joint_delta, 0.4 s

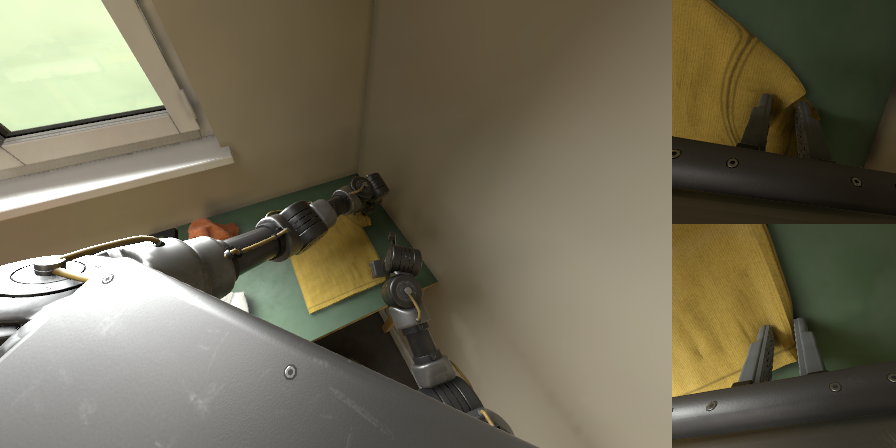R joints 12 -8 -38 92 27 -89 -20, 480 7 16, 26 17 -95, 53 -85 0, 22. L joints 50 -4 -33 35 -11 -74 83, 702 161 17, 24 25 -94, 72 -69 0, 25. Torso joints 829. Base. Head 22 53. Camera 118 28 717, 56 23 -80, 38 -93 0

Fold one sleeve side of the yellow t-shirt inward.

R503504484498505501510490 L486510502530495487503487 B500500500 E499500
